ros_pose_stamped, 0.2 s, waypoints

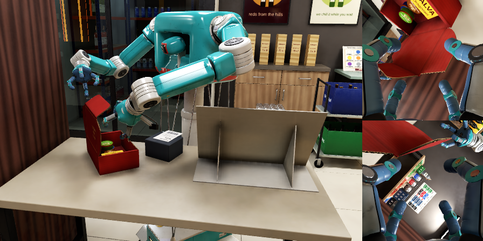R 525 -27 283, 20 90 -38, 22 34 92, 75, tips 0 -44 123, 44 0 124, 0 44 123, -44 0 123. L 505 301 211, 11 -77 -63, 5 63 -77, 75, tips 0 44 123, 44 0 123, 0 -44 123, -44 0 123. Base. Camera 837 1210 535, -51 -80 -31, -85 53 1
right_pose: {position: {x: 0.5249, y: -0.0268, z: 0.2828}, orientation: {x: 0.151, y: 0.817, z: 0.556, w: 0.022}}
right_gripper: {position: 0.0748}
right_thumb: {thumb_x: 0.0000, thumb_y: -0.0441, thumb_z: 0.1234}
right_index: {index_x: 0.0435, index_y: 0.0000, index_z: 0.1236}
right_middle: {middle_x: 0.0000, middle_y: 0.0441, middle_z: 0.1232}
right_ring: {ring_x: -0.0437, ring_y: 0.0000, ring_z: 0.1233}
left_pose: {position: {x: 0.5052, y: 0.3010, z: 0.2110}, orientation: {x: -0.001, y: 0.902, z: -0.427, w: 0.058}}
left_gripper: {position: 0.0751}
left_thumb: {thumb_x: 0.0000, thumb_y: 0.0445, thumb_z: 0.1231}
left_index: {index_x: 0.0441, index_y: 0.0000, index_z: 0.1231}
left_middle: {middle_x: 0.0000, middle_y: -0.0440, middle_z: 0.1231}
left_ring: {ring_x: -0.0441, ring_y: 0.0000, ring_z: 0.1231}
base: {forward: 0.0000, left: 0.0000, turn_left: 0.000}

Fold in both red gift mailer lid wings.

right_pose: {position: {x: 0.5370, y: -0.0343, z: 0.2704}, orientation: {x: 0.019, y: 0.853, z: 0.509, w: 0.115}}
right_gripper: {position: 0.0746}
right_thumb: {thumb_x: 0.0000, thumb_y: -0.0437, thumb_z: 0.1233}
right_index: {index_x: 0.0439, index_y: 0.0000, index_z: 0.1236}
right_middle: {middle_x: 0.0000, middle_y: 0.0444, middle_z: 0.1232}
right_ring: {ring_x: -0.0441, ring_y: 0.0000, ring_z: 0.1233}
left_pose: {position: {x: 0.5341, y: 0.2862, z: 0.2353}, orientation: {x: 0.100, y: 0.875, z: -0.460, w: 0.113}}
left_gripper: {position: 0.0752}
left_index: {index_x: 0.0441, index_y: 0.0000, index_z: 0.1228}
left_middle: {middle_x: 0.0000, middle_y: -0.0442, middle_z: 0.1230}
left_ring: {ring_x: -0.0446, ring_y: 0.0000, ring_z: 0.1226}
base: {forward: 0.0004, left: 0.0001, turn_left: -0.001}
